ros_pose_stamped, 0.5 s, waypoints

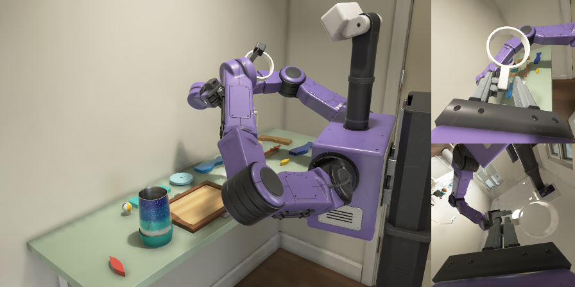R 396 37 381, -85 46 27, -31 -84 45, 10. L 363 61 418, 35 -90 -25, -72 -9 -69, 46. Base. Camera -101 1101 659, 44 -82 -36, -89 -46 -3
right_pose: {position: {x: 0.3961, y: 0.0366, z: 0.3806}, orientation: {x: -0.532, y: 0.283, z: 0.798, w: 0.005}}
right_gripper: {position: 0.0100}
left_pose: {position: {x: 0.3626, y: 0.0609, z: 0.4179}, orientation: {x: 0.429, y: -0.663, z: 0.601, w: 0.127}}
left_gripper: {position: 0.0460}
base: {forward: 0.0000, left: 0.0000, turn_left: 0.000}

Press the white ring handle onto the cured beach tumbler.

right_pose: {position: {x: 0.3961, y: 0.0368, z: 0.3807}, orientation: {x: -0.531, y: 0.284, z: 0.798, w: 0.005}}
right_gripper: {position: 0.0000}
left_pose: {position: {x: 0.3630, y: 0.0583, z: 0.4174}, orientation: {x: 0.429, y: -0.662, z: 0.602, w: 0.127}}
left_gripper: {position: 0.0060}
